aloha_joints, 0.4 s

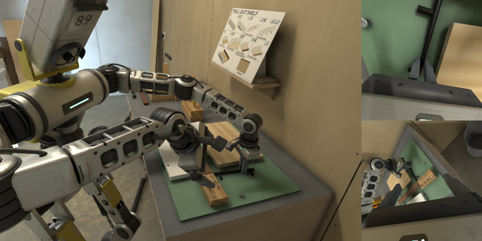R joints 101 30 -95 96 91 -50 64, 522 15 1048, 36 54 -76, 20 -84 -50, 110. L joints 85 26 -106 43 101 -75 -131, 598 278 841, 0 0 -100, -55 84 0, 11. Torso joints 397. Base. Camera 615 -460 1431, -32 82 -48, 93 37 2
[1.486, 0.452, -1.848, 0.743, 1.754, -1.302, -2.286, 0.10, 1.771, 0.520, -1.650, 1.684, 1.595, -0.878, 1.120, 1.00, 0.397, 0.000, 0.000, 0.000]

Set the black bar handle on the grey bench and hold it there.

[1.486, 0.452, -1.848, 0.743, 1.754, -1.302, -2.287, 0.00, 1.788, 0.504, -1.671, 1.625, 1.943, -1.133, 1.509, 1.00, 0.397, 0.000, 0.000, 0.000]
